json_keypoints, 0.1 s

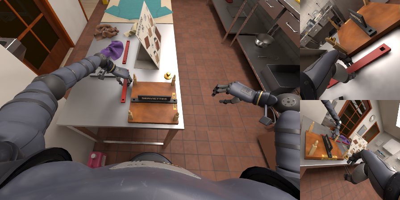R 449 -298 172, 25 33 -91, 55 73 42, 34, tips 15 22 125, 24 71 126, 6 72 125, -10 40 66, -21 39 60. L 603 215 17, -1 -1 -100, -9 100 -1, 21, tips 15 -26 125, 24 -63 125, 6 -62 125, -10 -41 57, -22 -41 51. Base. Head 5 60. Camera 117 6 675, 50 4 -87, 9 -100 0
{"right": {"points": [418.9, -338.1, 281.2, 434.5, -317.8, 160.8, 464.1, -278.3, 183.6], "thumb": [14.8, 22.1, 124.5], "index": [23.9, 71.3, 125.7], "middle": [6.4, 71.6, 125.0], "ring": [-10.0, 40.2, 65.9], "little": [-21.2, 38.6, 59.6]}, "left": {"points": [604.2, 216.1, 137.3, 601.6, 235.9, 17.2, 605.1, 194.9, 17.4], "thumb": [15.0, -26.3, 124.6], "index": [23.5, -62.6, 125.2], "middle": [5.9, -62.3, 125.3], "ring": [-9.7, -41.3, 56.8], "little": [-21.7, -41.3, 51.4]}, "base": [0.0, 0.0, 0.000], "head": [0.087, 1.047]}

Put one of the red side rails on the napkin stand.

{"right": {"points": [418.3, -338.0, 281.5, 434.0, -317.7, 161.1, 463.7, -278.2, 184.0], "thumb": [14.7, 22.2, 124.5], "index": [23.9, 72.1, 125.3], "ring": [-10.0, 40.3, 65.2], "little": [-21.0, 38.7, 59.6]}, "left": {"points": [604.3, 216.1, 145.3, 602.5, 228.5, 25.3, 604.7, 202.0, 25.4], "thumb": [16.1, -41.9, 120.7], "index": [22.8, -56.4, 123.5], "middle": [5.5, -54.9, 122.7], "ring": [-9.7, -41.7, 55.9], "little": [-21.4, -41.6, 50.5]}, "head": [0.088, 1.047]}
